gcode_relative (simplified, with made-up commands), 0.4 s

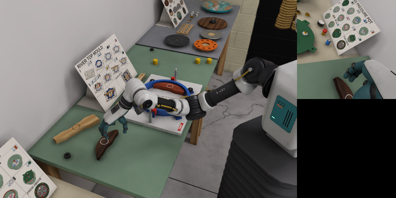R 539 -400 148, 0 1 -100, 99 -14 0, 65, tips 15 7 124, 23 86 125, 6 87 125, -10 41 66, -22 39 60. Base. Camera 779 394 970, -35 -70 -61, -89 45 -1

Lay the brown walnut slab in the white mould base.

G91 G1 X16.1 Y-52.4 Z-3.1 A-0.4 B0.1 C-30.5 S64.9
